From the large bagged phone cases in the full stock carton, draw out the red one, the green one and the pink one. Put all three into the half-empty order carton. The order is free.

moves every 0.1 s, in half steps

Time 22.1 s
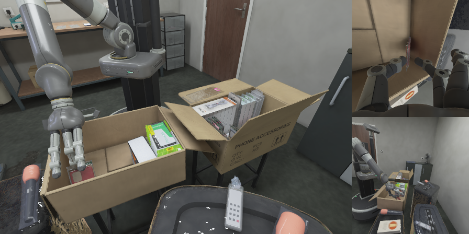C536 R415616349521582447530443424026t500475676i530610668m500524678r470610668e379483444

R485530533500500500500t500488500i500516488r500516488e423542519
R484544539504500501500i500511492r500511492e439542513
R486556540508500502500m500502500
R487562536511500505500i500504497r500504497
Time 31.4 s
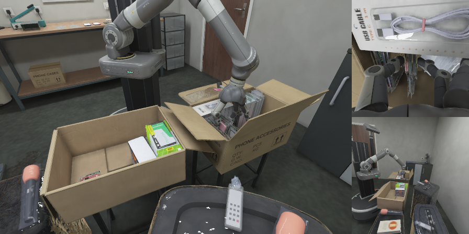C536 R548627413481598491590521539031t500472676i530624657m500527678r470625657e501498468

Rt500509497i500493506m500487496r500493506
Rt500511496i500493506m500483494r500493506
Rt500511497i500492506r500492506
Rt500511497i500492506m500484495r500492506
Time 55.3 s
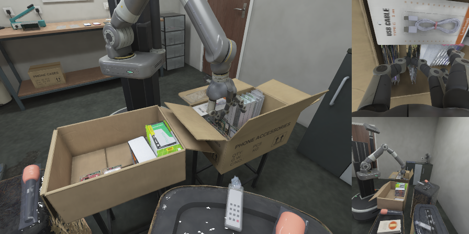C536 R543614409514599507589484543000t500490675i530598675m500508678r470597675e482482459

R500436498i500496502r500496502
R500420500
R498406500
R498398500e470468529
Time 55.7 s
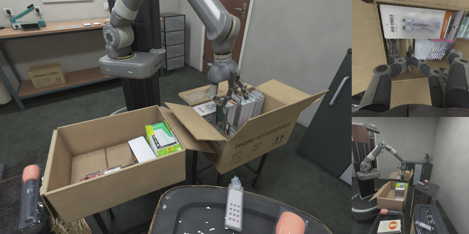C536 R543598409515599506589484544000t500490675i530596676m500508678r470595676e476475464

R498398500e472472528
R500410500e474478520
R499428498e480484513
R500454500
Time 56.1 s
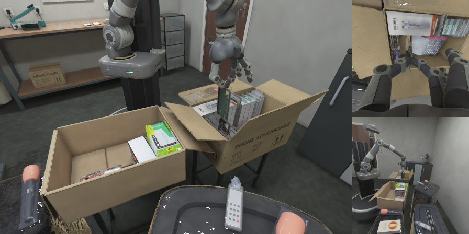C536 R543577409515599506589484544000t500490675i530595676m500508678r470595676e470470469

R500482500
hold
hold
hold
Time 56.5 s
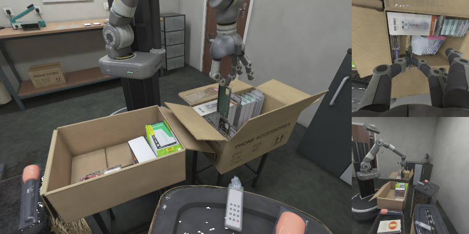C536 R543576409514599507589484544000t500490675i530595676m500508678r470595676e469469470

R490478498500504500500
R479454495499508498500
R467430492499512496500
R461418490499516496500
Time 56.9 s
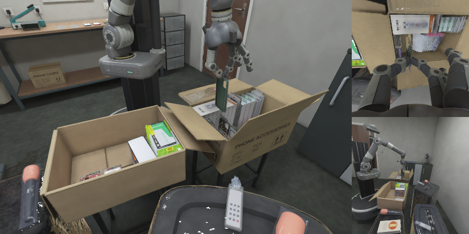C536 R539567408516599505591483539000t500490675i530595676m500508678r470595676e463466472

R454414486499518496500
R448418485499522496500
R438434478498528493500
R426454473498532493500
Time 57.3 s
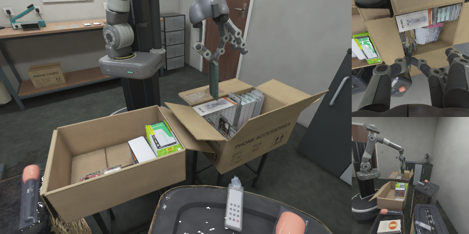C536 R527550404521598500595479522000t500490675i530595676m500508678r470595676e450459478

R423476470498532493500
R426494468496532491500
R426502468496534491500
R424504468496534493500
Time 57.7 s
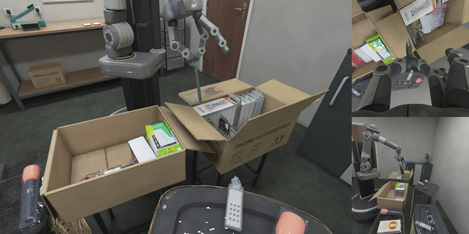C536 R508547396528596490596472495000t500490675i530595676m500508678r470595676e439456483

R426504468496534493500
R426504468496534491500
R422506466496534491500
R420508465498532491500
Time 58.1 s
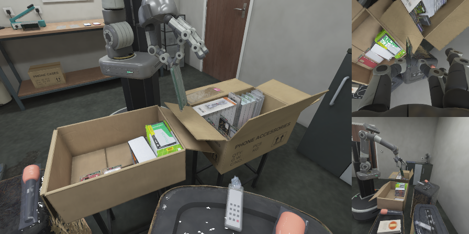C536 R493548389530593481590465474000t500490675i530595676m500508678r470595676e430455487

R414510464498532493500
R411512463496532493500
R409514460496532493500
R409518460496530493500
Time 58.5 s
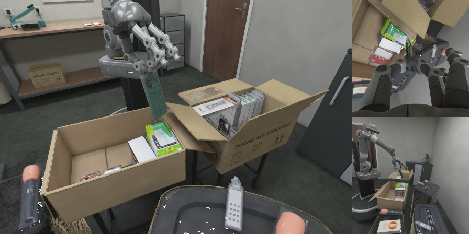C536 R471551380530591470577458452000t500490675i530595676m500508678r470595676e425454489

R409518460496528493500
R407518460498528493500
R407520460498528493500
R409520460496528493500
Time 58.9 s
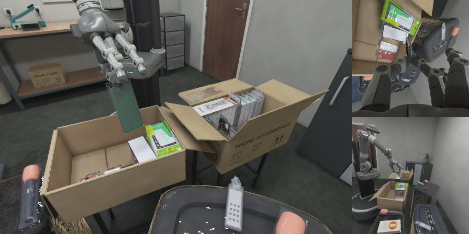C536 R453555372529588463564454439000t500490675i530595676m500508678r470595676e425454487

R409518460496530493500
R410518458497528495500
R410520458497528495500e522506462
R411524461496528493500
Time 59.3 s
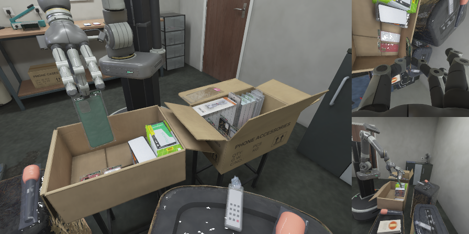C536 R432560363524586456547449428000t500490675i530595676m500508678r470595676e428455481

R418538465496524493500
R426556467497522495500
R448578476499516498500
R471592486498508500500
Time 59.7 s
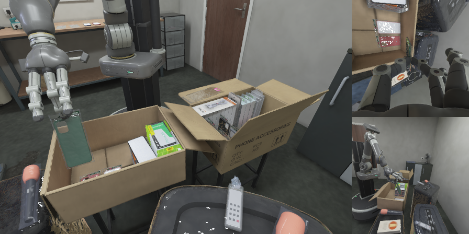C536 R416574355520584450532446422000t500490675i530595676m500508678r470595676e433459467

R485600494e512528429
R493602496e510532428
R498602500e504536429
R498596500e500536434
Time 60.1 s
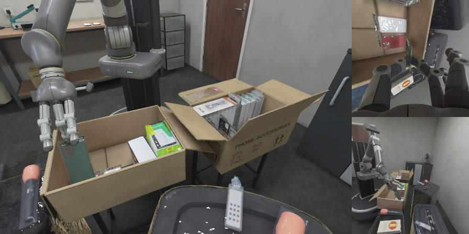C536 R414597354520584450532446422000t500490675i530595676m500508678r470595676e435466450

R500576500e500532444
R500556500
R500530500
hold
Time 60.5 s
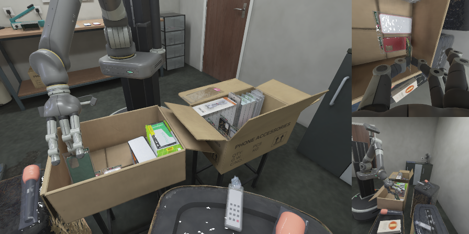C536 R413607354520584450532446422000t500490675i530595676m500508678r470595676e434472441

hold
R501498502
hold
R503506497
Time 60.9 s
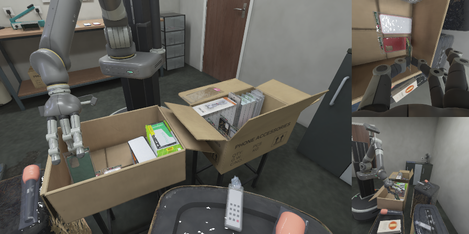C536 R414607354520584450532446422000t500490675i530595676m500508678r470595676e434472441

R505518489
R506526483
R506526483
R505516487t500506498m500492497
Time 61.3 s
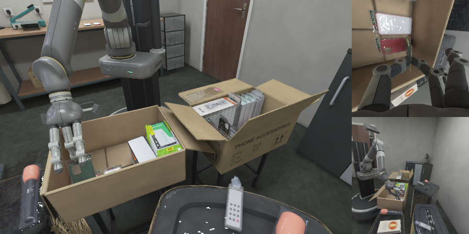C536 R415612351520584450532446422000t500490675i530595676m500508678r470595676e435476436

R501504494t500501500m500499500
R500494498498502500500t500498500m500501500
R500494498496502499500t500497500m500503500
R500496500496500499500t500496499m500503499
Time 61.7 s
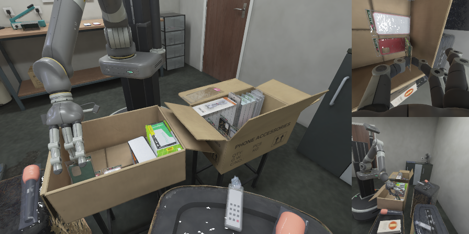C536 R415612350520583448531445423000t500488676i530595676m500510678r470595676e435476436

R500500502497500497500t500492500i500508496m500508500r500509496
R495506511497500497500t500484500i500517491m500516500r500517491
R492514523t500481500i500522486m500519500r500521487
R488526530i500519487m500514500r500518487
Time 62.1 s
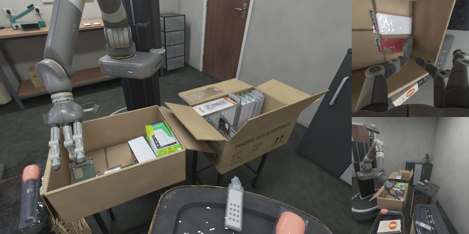C536 R414614353521582447530443424032t500472676i530613666m500527678r470613667e434476435

R484540537502500500500t500492500r500512491
R484550539505500503500i500508494r500509493
R486558540511500505500
R488564532513500505500i500502498
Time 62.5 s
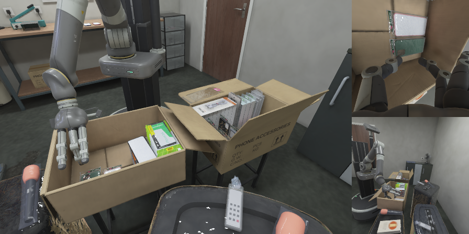C536 R411626362519585451532448421041t500467676i530622659m500531678r470624658e434480431

R489566526515500506500i500503497r500501499
R493566519519500507500
R495568511522500510500
R498556508526500511500e532542471
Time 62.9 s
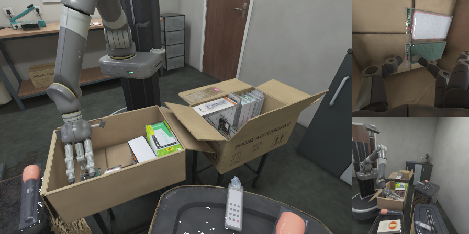C536 R409641366514593465534463414041t500467676i530622659m500531678r470623659e436489422

R498528510530500512500r500502498e553534485
R495502513530500512500
R494490517526500511500
R492490516518500509500i500504496
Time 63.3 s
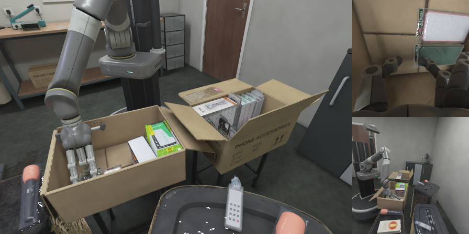C536 R408642369507598483537482409041t500467676i530622659m500531678r470623659e447495420

R496496509509500504500r500503497
R500498502
hold
hold
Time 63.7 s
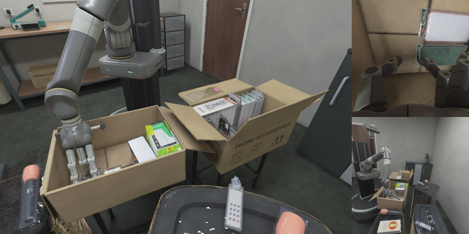C536 R407641370505599487537486408041t500467676i530622659m500531678r470622659e449496421

R500480500
R500458500
R502446500500498500500
R502442500500496500500
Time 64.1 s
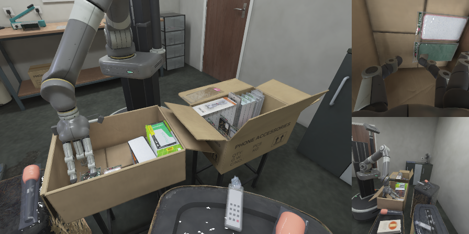C536 R408632370505599487538486409041t500467676i530622659m500531678r470622659e450491425

R507430498500490500500
R512418493498480500500
R518410488499476498500
R518408488499476498500e498458549
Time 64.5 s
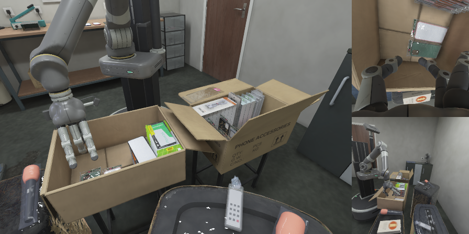C536 R411613368508599486551484415041t500467676i530622659m500531678r470622659e449480435

R517410490500474500500e498462547
R517414490500476500500e491466543
R513428491499480498500e489472534
R510450494500486498500
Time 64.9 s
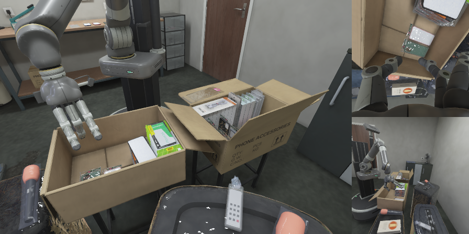C536 R414597366511598486563483425041t500467676i530622659m500531678r470622659e447472445

R503474495500492500500
hold
R502500500
hold
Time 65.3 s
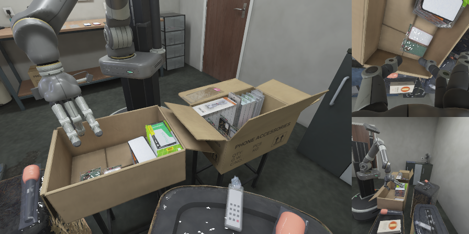C536 R414594366511599487566483427041t500467676i530622659m500531678r470622659e447471446

hold
hold
hold
hold
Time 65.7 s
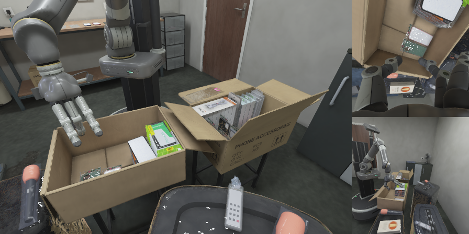C536 R414594366511598487566483427041t500467676i530622659m500531678r470622659e447471447

hold
hold
hold
hold
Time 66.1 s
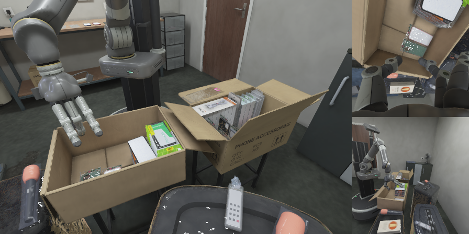C536 R414594366511598487566483427041t500467676i530622659m500531678r470622659e447471446

done
